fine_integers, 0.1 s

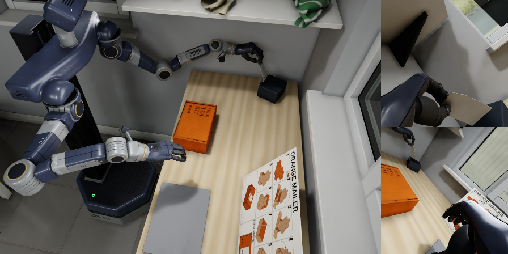R 505 -265 977, 29 18 -94, 80 49 34, 72, tips 15 3 125, 21 90 126, 4 90 125, -13 91 122, -27 93 108. L 788 406 984, 76 1 -65, -65 -1 -76, 0, tips 16 -43 122, 23 -54 124, 6 -54 124, -10 -43 56, -22 -42 51. Base. Camera 723 -834 1872, -15 63 -76, 97 22 -1
50455,-26545,97679,14346,25622,4532,7200,1478,333,12453,2127,9025,12562,415,9042,12514,-1280,9064,12164,-2741,9309,10780,78831,40647,98413,-17169,16961,-7731,0,1572,-4282,12245,2269,-5420,12424,612,-5420,12399,-1000,-4323,5578,-2183,-4205,5089,0,0,0

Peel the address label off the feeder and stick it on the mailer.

50446,-26550,97682,14348,25619,4542,7209,1488,304,12452,2123,8972,12558,417,9062,12516,-1277,9011,12162,-2732,9323,10783,77582,40628,100106,-17086,16970,-7862,0,1650,-4963,11968,2188,-4936,12243,568,-5096,12232,-1039,-4283,5575,-2135,-4177,5109,1,-6,1
